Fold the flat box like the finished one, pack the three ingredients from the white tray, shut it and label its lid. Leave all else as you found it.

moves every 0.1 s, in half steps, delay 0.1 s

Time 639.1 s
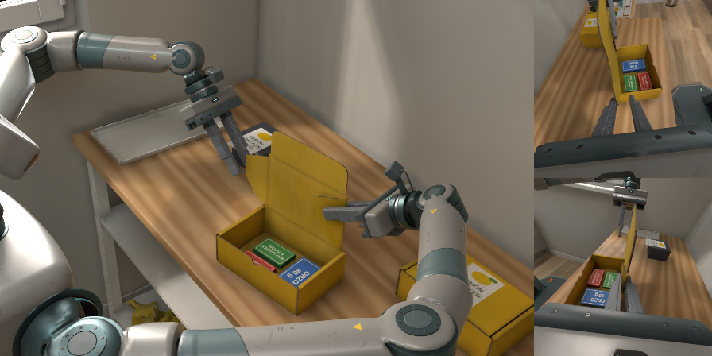C536 R543720527435550557566500575008e560680408 L499721562548577458434500425030e381673597

L487498438
L502498433
L513498432
L525498432
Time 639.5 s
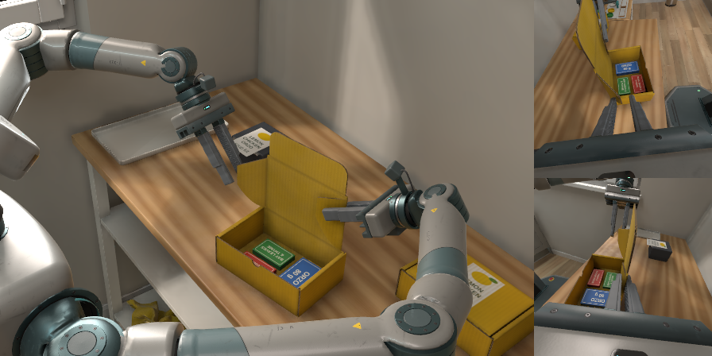C536 R543720527434550556565501576008e560681408 L496721553548577458434500425030e380671596

R497498499502504499500 L529500439
R492498495511504491500 L517506450
R486500488520502483500 L499514463
R479500480528502476500 L486522473
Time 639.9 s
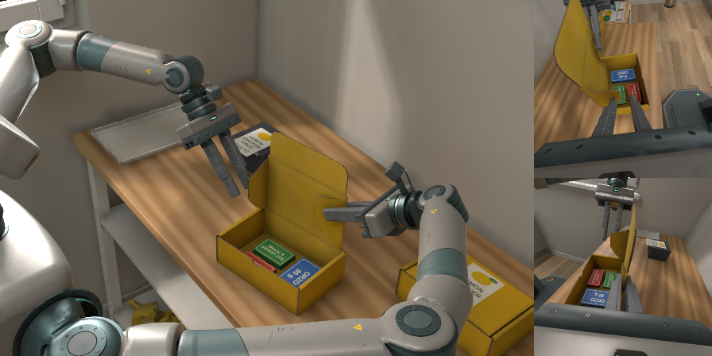C536 R543720527436550558566499575008e560680407 L500721543548577458433500425030e386669595

R478502478530500473500 L481526476
R480504477532500472500 L482530481
R480506477532500472500 L483532482
R480508477532500472500 L484534484e495510503
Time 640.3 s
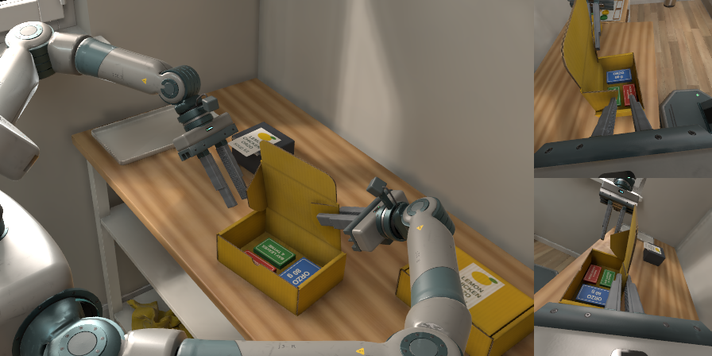C536 R540721524443549566565478573008e560683396 L498725539548577458434500425030e385670596

R478510478532500472500 L485534483
R479512480530498473500 L488534484
R480514482530498475500e493526457 L489534486
R486510488522498482500e495518473 L492526491
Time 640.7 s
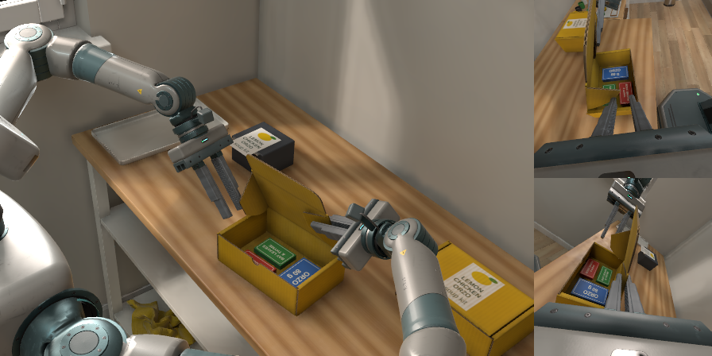C536 R537722520451545575560455566008e559687386 L496731537548577458434500425030e384671596

Re498512485
hold
hold
hold
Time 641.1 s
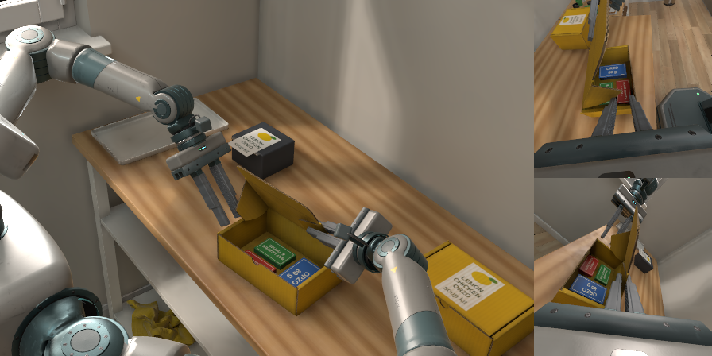C536 R535723519454541579555444562008e558689381 L495734536548577457434500425030e384672596

hold
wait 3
L501498497
hold
hold
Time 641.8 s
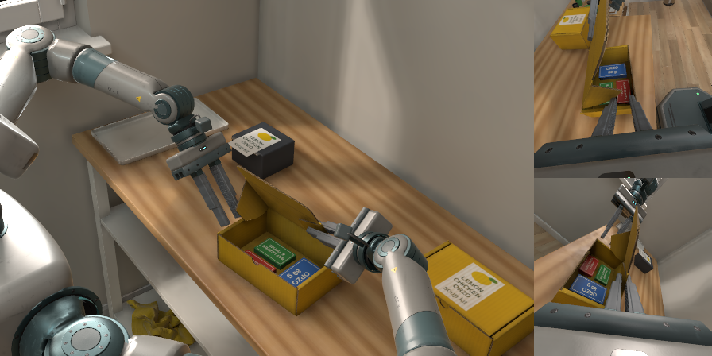C536 R535723519454541579555444562008e558689381 L495734536548577457433500425030e385672596

hold
hold
R493506492508500490500 L482482513
R488512488518500480500 L465462528500500500492
R484518484528500472500 L455426538
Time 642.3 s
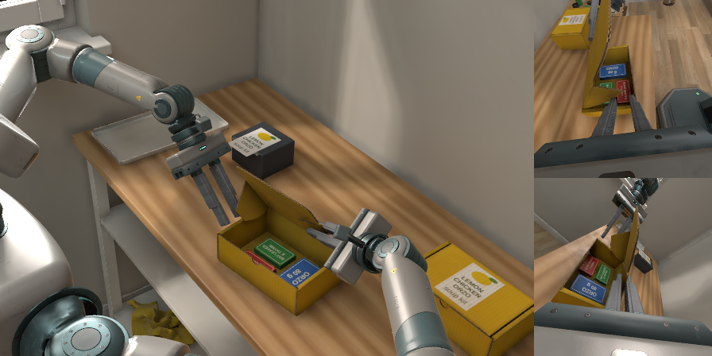C536 R535724519455541579554442561008e558689381 L494733537548577457433500425029e384672596

R484520484528500472500 L459398536500502500489
R487516487520500479500 L470376527500504500500
L483366515500506500490e484452489
L501368495500506500500e510444485
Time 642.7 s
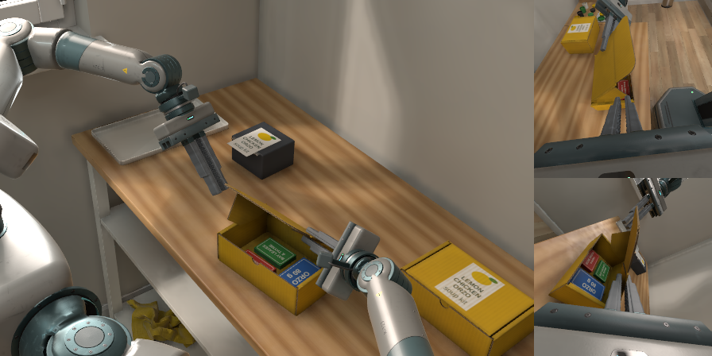C536 R533727517460535585545427551008e557694375 L488717542547577457433500426000e375668596

L521378473e537440480
L550414443500504500500e569448480
L572452418e597454475
R499500498 L588482401e613460470
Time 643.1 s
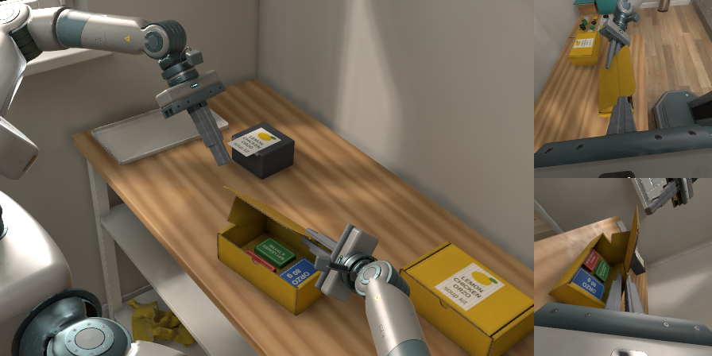C536 R533727516461534585544426550008e556695374 L493699538546577456431500428000e379659593

L596494395e620464464
L596500395e622468458
L596500395e620472452
L593502398e617474447
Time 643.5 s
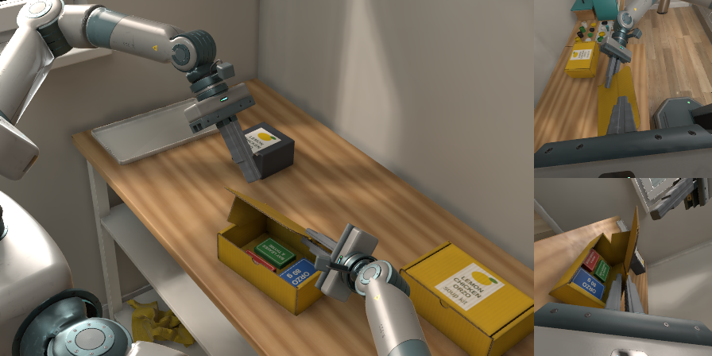C536 R533727516461534585544426550008e556695374 L508698521546577456430500428000e398652588

L586506402
L564526427
L539544452
L508554470
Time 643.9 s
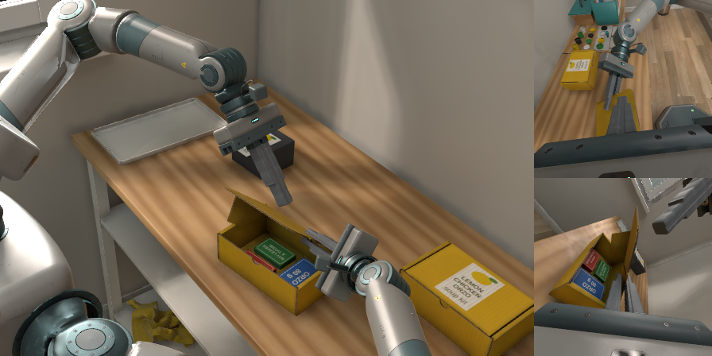C536 R533727516461534585544426550008e556695374 L522701506545577456430500428000e416648579

L487550475
L475548473
L472550472502500496500
R498498501502500499500 L471560471512500488500
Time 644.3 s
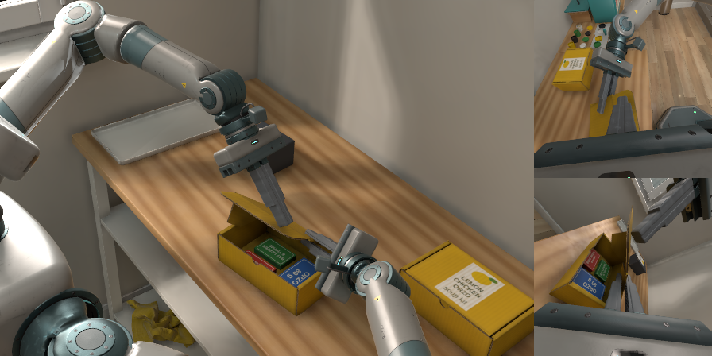C536 R533727516460535585543426551008e556695374 L521709502547577456431500428000e419650579

R498496501 L472568472523500480500
R498496501504502500500 L477570481530500473500
R500496500506504499500 L486568492532502472500
R497498499508502498500 L499564505532502472500e524520497
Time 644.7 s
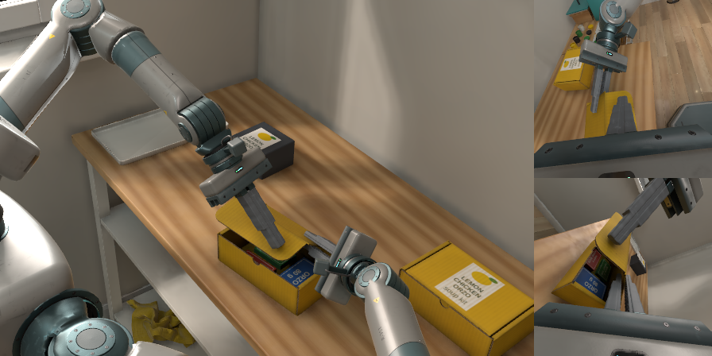C536 R532728516461535585542424550008e556696374 L518719499556575466432518428000e418644576

R497498499510502494500 L509560515530502473500
R496500498512502493500 L514550520523500480500
R495502496514502492500 L517540520515500486500
R491504493516500488500 L514532515
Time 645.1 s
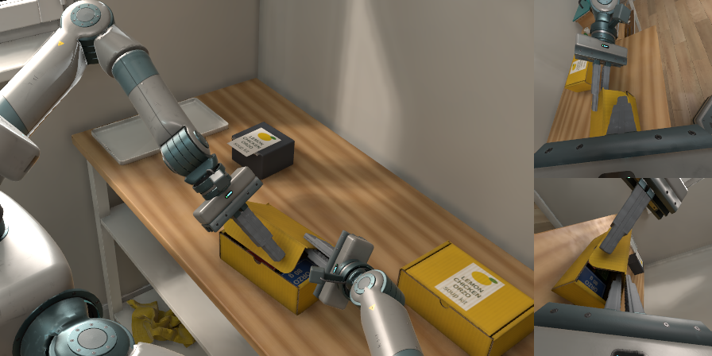C536 R532729516463532587538420546008e556697372 L519728501567571476436538433000e421649576

R490508492518500487500 L509528511
R489510493517498485500 L504526507
R487512494517498485500 L499524503
R486514492517498485500 L496526500e509522504
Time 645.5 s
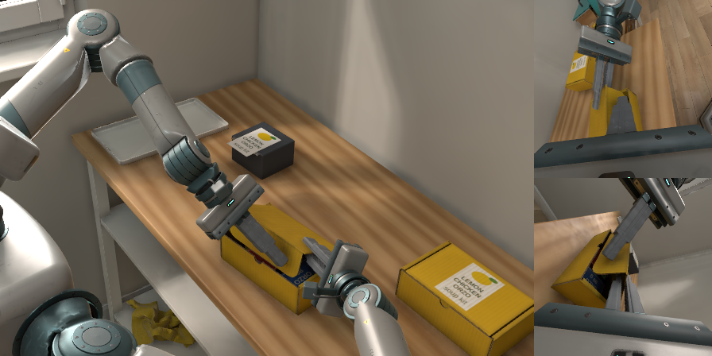C536 R532731515466526590532413537008e554702370 L521732502568570477436541435000e423654578

R487514494517498485500 L495526499e509524504
R489510493512498488500 L495520499e508518502
R491506496508498493500
hold
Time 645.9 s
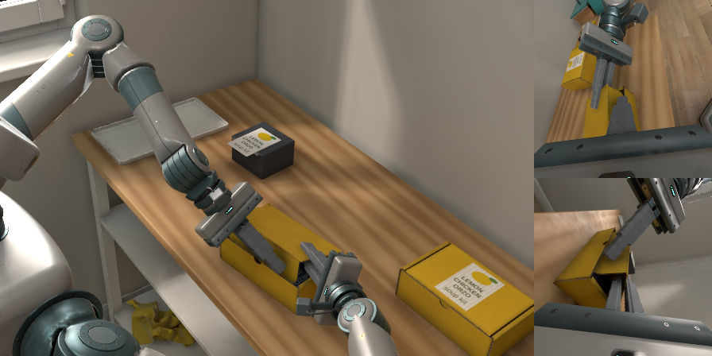C536 R531733514468521592524408530008e553709367 L520736501568570477436540434000e425658578

hold
L500500504
hold
L495490503498498501500
L485474498498498504500
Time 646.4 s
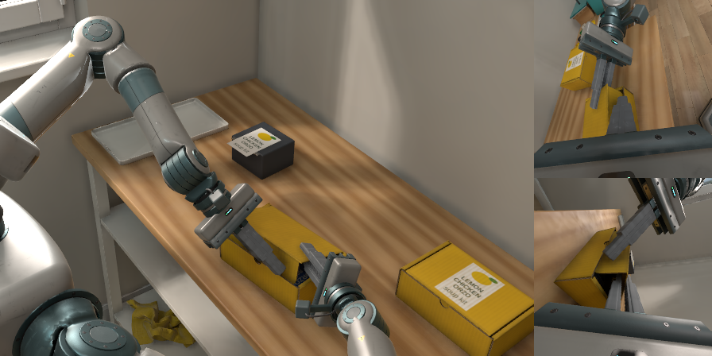C536 R531733514468521593524407529008e552710367 L520736501568570477436540435000e425658578

L473456497492500510500
R494500497 L465440507484500516500e453420491
L464434517478502522500e439412492
L468432528475502524500e437438503
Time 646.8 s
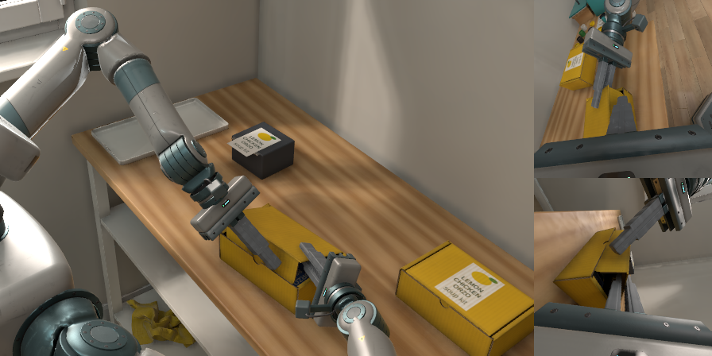C536 R531733514468520593524407529008e552710367 L517731501564572475434535433000e421652578

L478440537476502521500e443488522
L500460556480502517500
L521486574
L532508578
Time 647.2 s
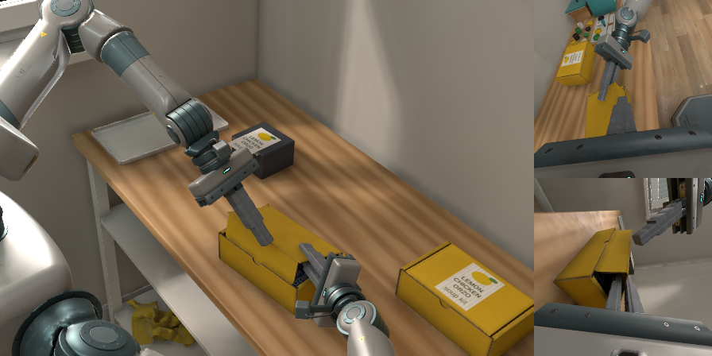C536 R530733514468520592524407529008e552710367 L513722507555576465431518430000e411646580

R498500501500500500513 L532524569
L520530546
L510532524500500500500
R498492501 L502522508
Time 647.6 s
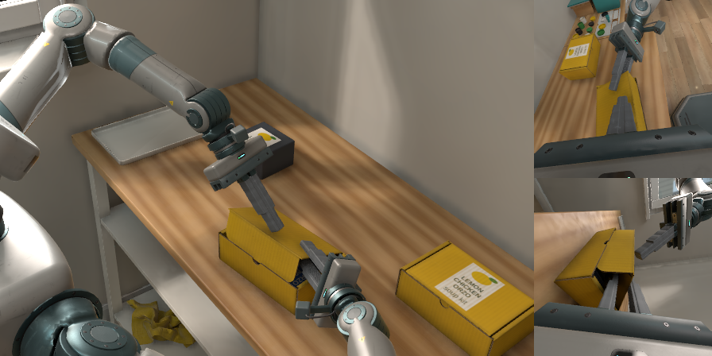C536 R530733514468520592524407529022e552710367 L518724518553576462430514430000e410656585

R500488500
R503486494
R506488483
R509486469e491488473
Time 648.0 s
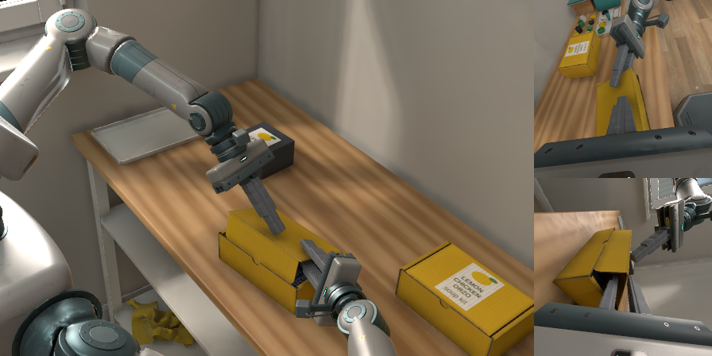C536 R531732513468520592524407529021e552710367 L519726519553576462430514430000e410658586

R512482458e486486462
R519476442
R522470431
R523468426
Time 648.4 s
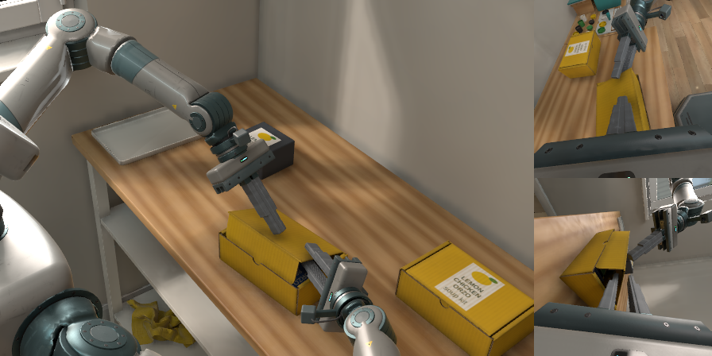C536 R533730508468520592524407529021e550708361 L519727519553576462430514430000e411658586

R522470431 L495506499
R513480455 L492516495
R506490478 L489528493
L488538491
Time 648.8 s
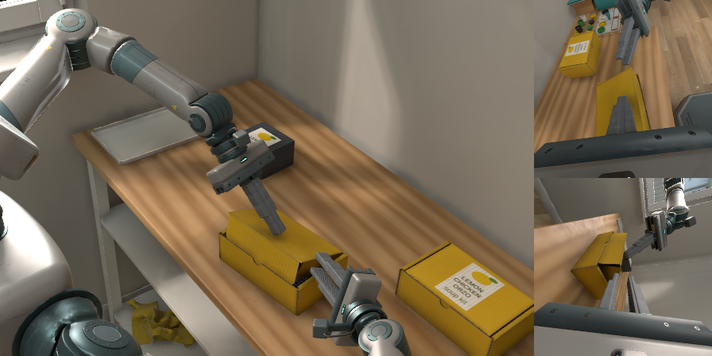C536 R537726496468520593524407529021e545704350 L519727519553576462430514430000e411658586

R499498498 L489540493e511510498
L490540494
L492538495
L494534497
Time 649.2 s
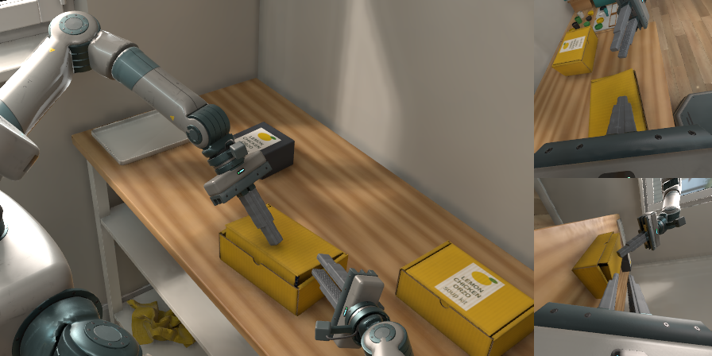C536 R537725495468520592524407529021e545704350 L518733518553576462430514430000e412659586

L495530499
L497520499
L497512499
hold
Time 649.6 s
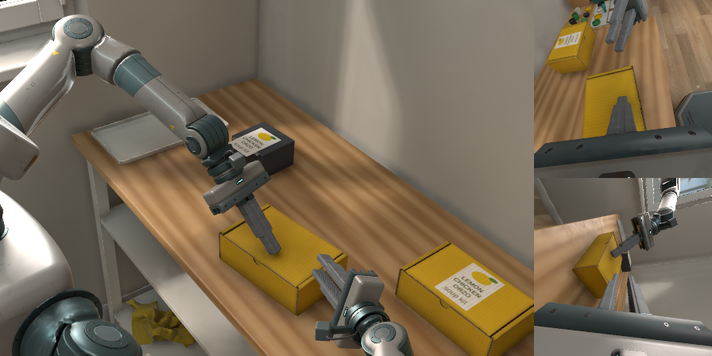C536 R537726495468520592524407529021e545704349 L517739517553576462430514430000e413661586

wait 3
R498498501
R499498503
hold
hold
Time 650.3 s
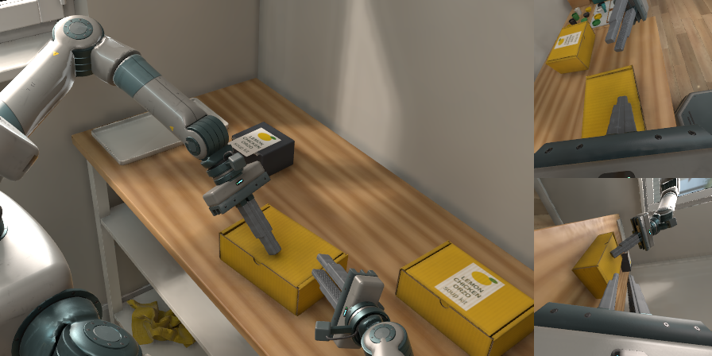C536 R537725495468520592524407529021e545704350 L517739517553576462430514430000e413661586

hold
R501498513485502506497 L497478499
R505496525471506515495 L494452506503498501510
R509494534461510521500 L484432535511496498507e467450496
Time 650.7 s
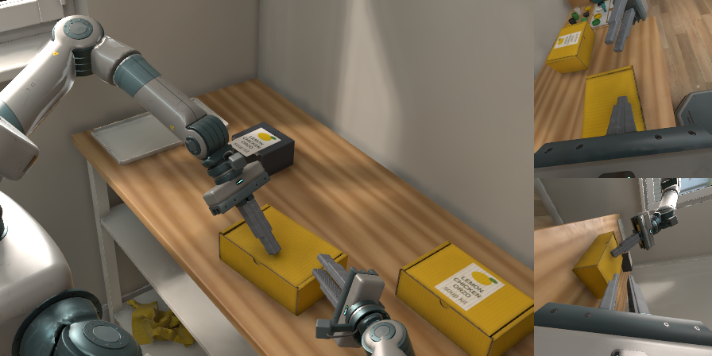C536 R538726496468523592526409532016e545704350 L517738517553576462430514430000e413661586

R509494534458510523500 L468430572523492496500
R509496534458512523500 L456450605535488496500
R509496534456512524496 L448472624541486494512
R510496533456512524500 L447486634545486494500
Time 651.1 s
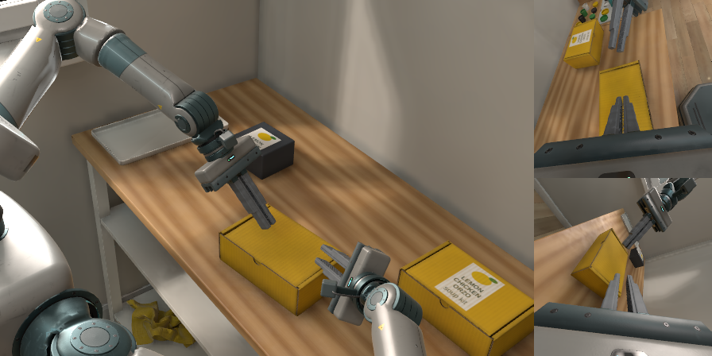C536 R539725502468539586539422549012e550697358 L513728529556579475434524429004e405652585

R510496533456512524500e529452573 L443492636545486494516e429462502
R508496533458512523500e527452577 L443492636547484493500e432470503
R507494531458510523497e525452581 L443492636547484493505e437480503
R506494529458510523500 L442490634547484493500e439492506
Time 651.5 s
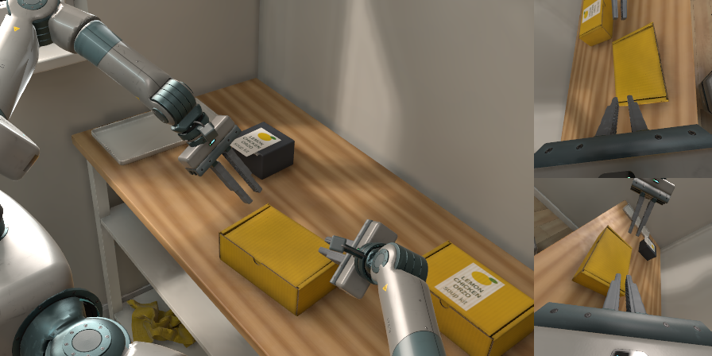C536 R541725508467555577552442563008e555690369 L504727551560580500440544433027e393645586

R507494531456510524500 L443490636545484494506e440498508
R507494531456512524500 L443488636547484493500e443512513
R505492532458512523493 L442490634547484493505e440540524
R506492529458512523500 L442488634547484493500e439552527
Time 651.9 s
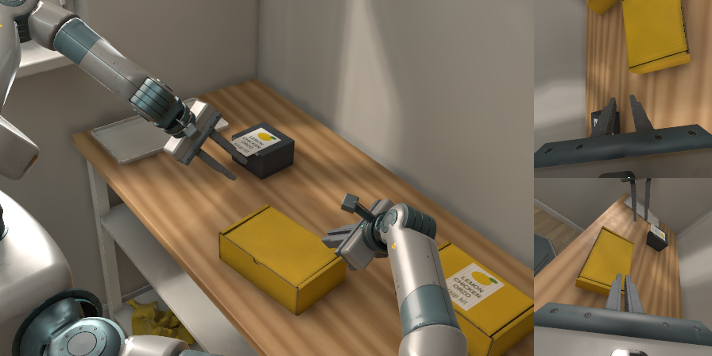C536 R543724513463567564562467571000e558682383 L496726573562574525448563442037e382644587

R504490530458510523500 L442490634545484494505e442562527
R505492527461510521500 L453500632543484493500e453566526
R504492526466508518500 L467516624536486495500e468586528
R503494517478506513500 L492540600526490496500
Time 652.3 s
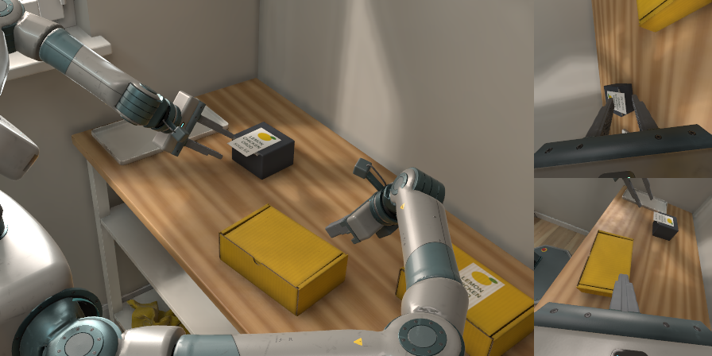C536 R544723518457575550569492572000e560676398 L487725595562563547455577455042e371653592

L511554573515494498500
L522554545
L521544524
L514526512
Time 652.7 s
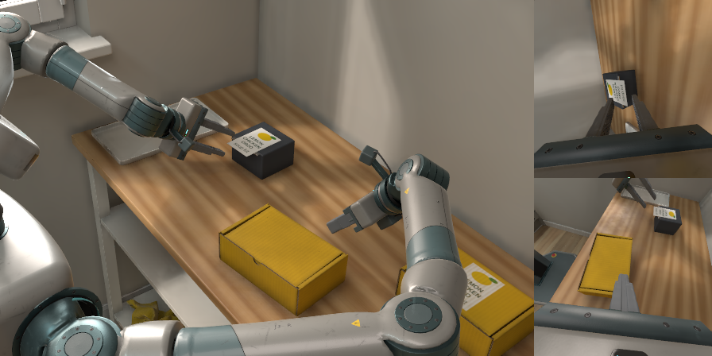C536 R544723519454577545570501571000e559674405 L489733607560558555457581461042e371665595

hold
R497498499
L499500498
hold
hold
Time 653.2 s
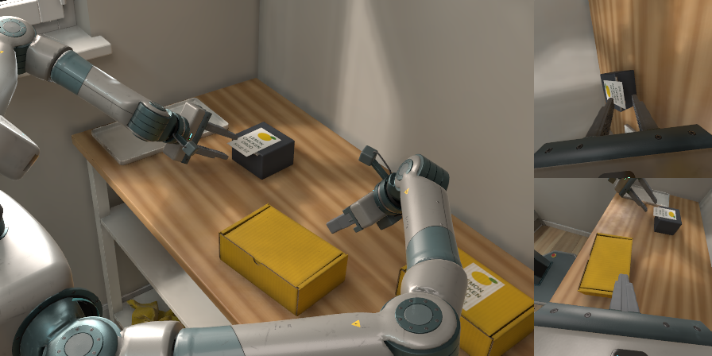C536 R544723519454577545570500571000e559674405 L490736608561558555457582461042e373667596

hold
hold
hold
R498498497
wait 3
R499498498 L510506508
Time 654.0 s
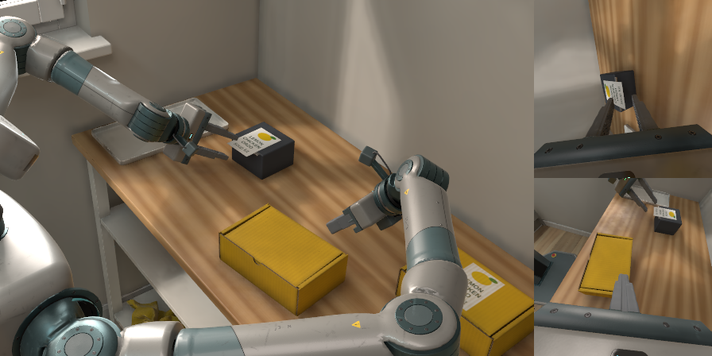C536 R544723519454577545570500571000e559674405 L490736608561558555457582461042e373668596

L520514518
L533516529e535508500
L535512532e538504498
L533504529
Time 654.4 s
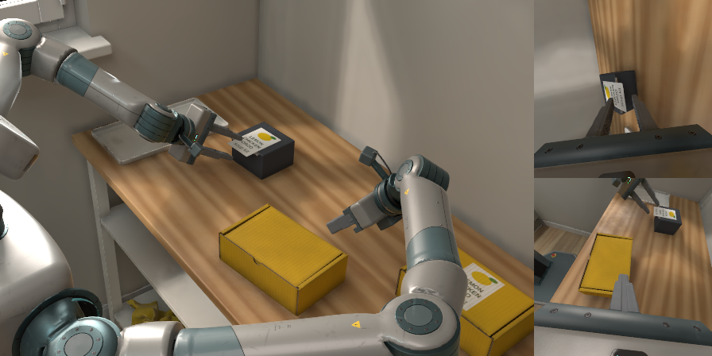C536 R544723519454577545570500571000e559674405 L494738612561558555457582461042e375669596

L525498522502500499460
L513492513502500499460
L504486502500500500471
L500490504500500500500
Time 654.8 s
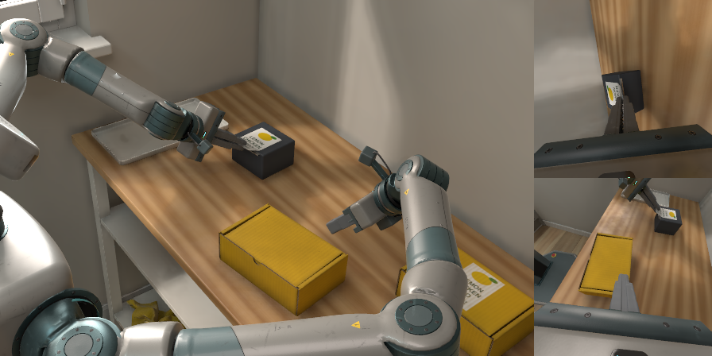C536 R544723519454577545570500571000e559674405 L498737615561557555458582462000e379668596

L497500499
hold
L497498499
L496494498
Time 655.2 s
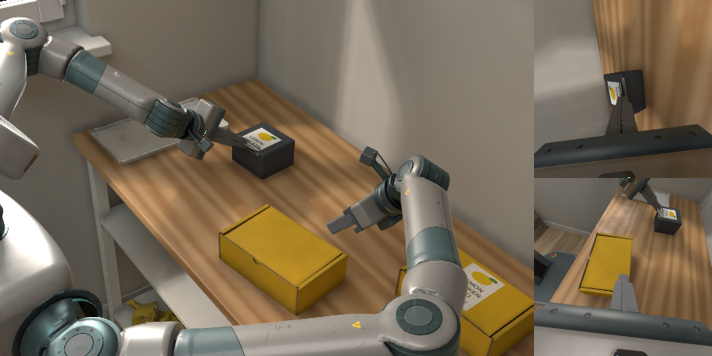C536 R544723519454577545570500571000e559674405 L498737615561557555458582462000e379668596

L492488495
L490476492
L486466488
L481448483
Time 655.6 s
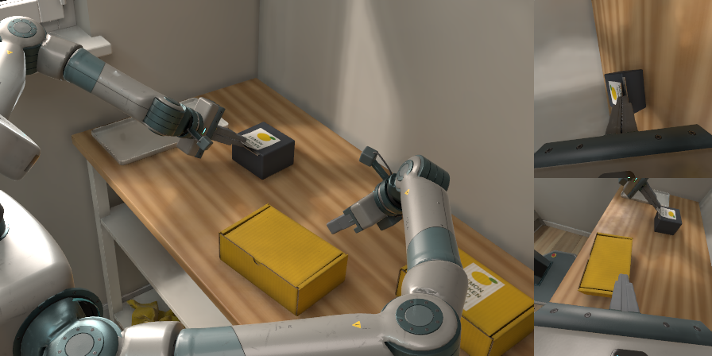C536 R544723519454577545570500571000e559674405 L497735614561557555457582461000e378667596

L476436479e481462491
L471422475e474452488
L470418473e473452486
L474426476e474458488
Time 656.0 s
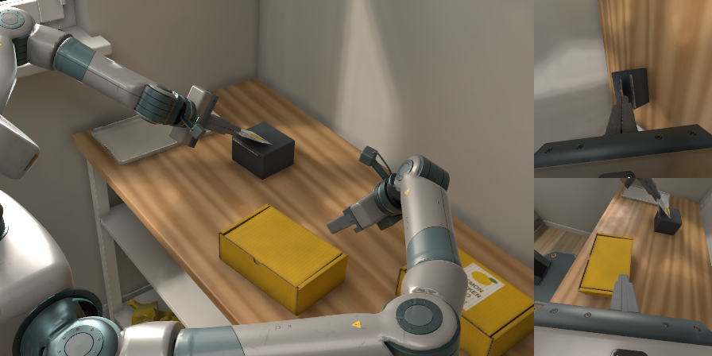C536 R544723519454577545570500571000e559674405 L493725611561557555458582462000e374662595

L480442482
L488464488
L493482492
hold
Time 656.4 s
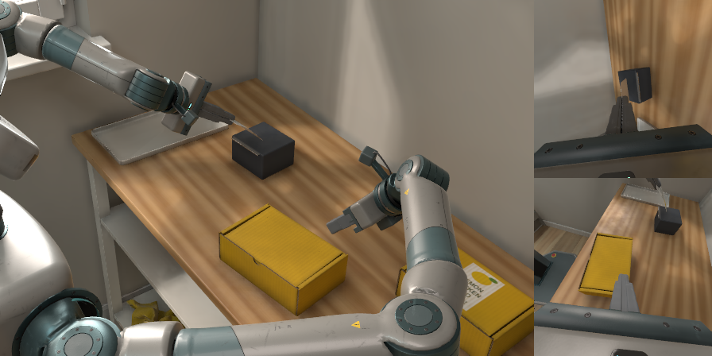C536 R544723519454577545570500571000e559674405 L490716608561557555457582461000e370656593

hold
L497498499
hold
R495506503 L504498484
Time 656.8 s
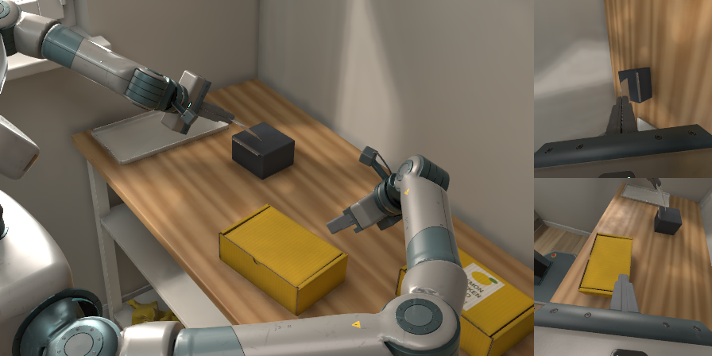C536 R544723519454577545570500571000e559674405 L490716608561557555457582461000e370655593

R487518513 L515496454
R481526518 L527496416500498500500e567480491
R481528518 L538494387e593472484
R485520514 L545494369e614468477
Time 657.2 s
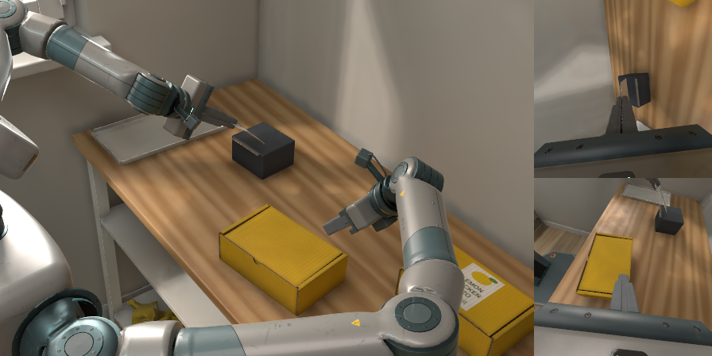C536 R542726521454577545570500571000e560675406 L493716601561558555458582461000e373654592

R490512506 L546492361500498500500e623466469
L545494360500496500500e631466462
L546494359e635468453
L546496359e636468443
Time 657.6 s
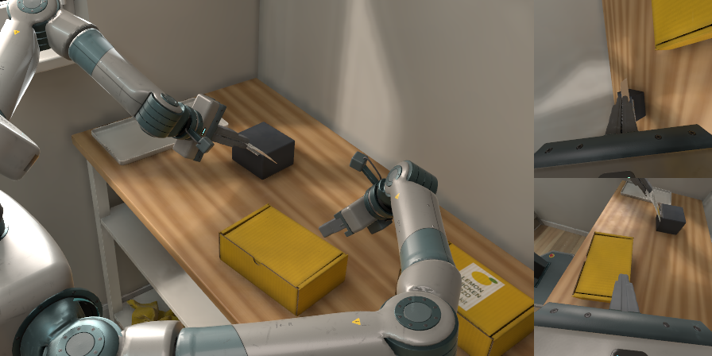C536 R541728522454577545570500571000e560676408 L500715579560557556458582461000e392648588

L547494360500498500500
L546494361
L546494361500498500500
L546494361500498500500e626484411
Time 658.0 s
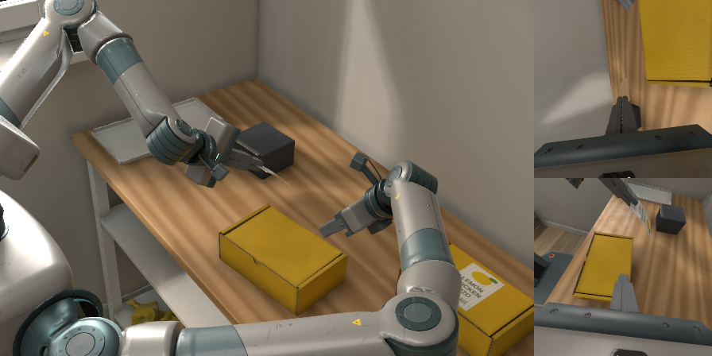C536 R541728522454577545570500571000e560676408 L508714556559557557459582460000e414643578

L544494362e621486405
L541496369500498500500e610488403
L536500381
L528510409
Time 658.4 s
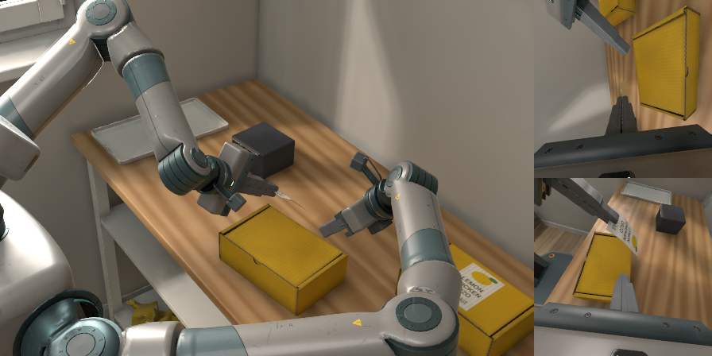C536 R541728522454577545570500571000e560676408 L516713534558557558459582460000e434640563

L517520443
L507524473
L501518490
L499508498500498500500
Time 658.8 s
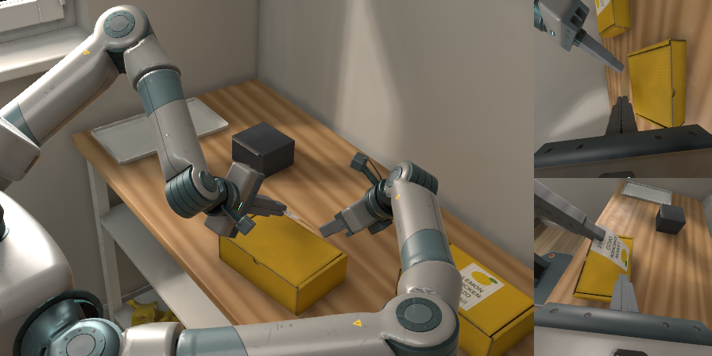C536 R541728522454577545570500571000e560676408 L519717524558558558459582460000e444642553

hold
hold
hold
L496498500
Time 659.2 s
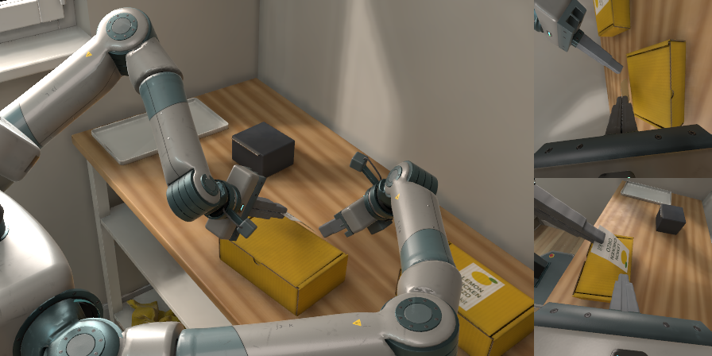C536 R541728522454577545570500571000e560676408 L519717524557558559459582459000e445642553

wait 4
R497496502 L496498500
hold
hold
L497512502
